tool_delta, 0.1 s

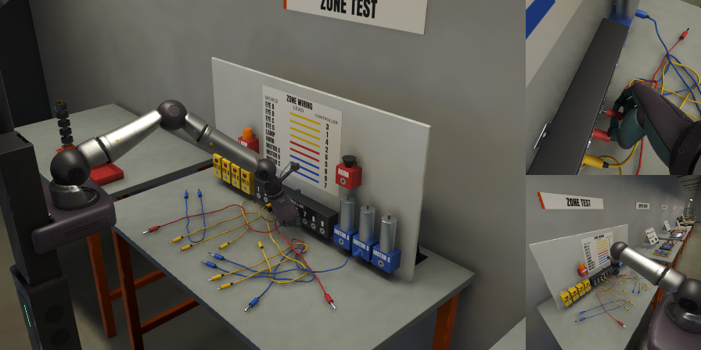R 77 1027 1690, 7 85 52, 54 41 -74, 2, tips 14 35 105, 18 58 107, 7 45 62, -10 43 56, -22 42 51. Base. Camera 1077, -1 45 89, 100 2 0

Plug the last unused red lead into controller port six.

R514497504500500499498t506520488i505480486m500500500r500500500l500500500 B500500500
